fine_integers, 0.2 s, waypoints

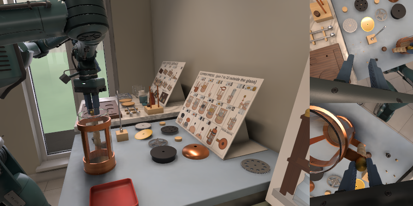R 340 61 176, 1 1 -100, -71 70 0, 22. L 367 283 312, 37 -21 -91, -50 -86 -1, 32. Base. Camera 367 -678 367, 26 93 -24, 96 -29 -6
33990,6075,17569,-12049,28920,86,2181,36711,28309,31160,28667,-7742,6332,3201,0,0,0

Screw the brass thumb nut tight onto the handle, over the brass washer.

33986,6074,17347,-4161,31054,117,1185,36704,28291,31114,28667,-7743,6331,3201,-19,-15,-2
